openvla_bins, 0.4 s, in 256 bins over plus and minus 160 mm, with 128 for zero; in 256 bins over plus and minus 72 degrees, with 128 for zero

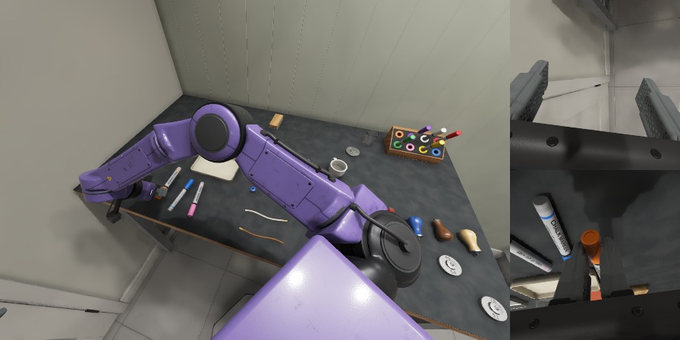R -322 72 640, 14 19 97, -96 -23 18, 16. L -522 240 344, -15 13 98, 77 64 3, 94. Base. Head -40 50. Camera 1413, 0 -64 -77

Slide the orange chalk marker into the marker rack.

178 64 117 129 139 153 0 128 128 128 128 128 128 255 128 128 128 128 128
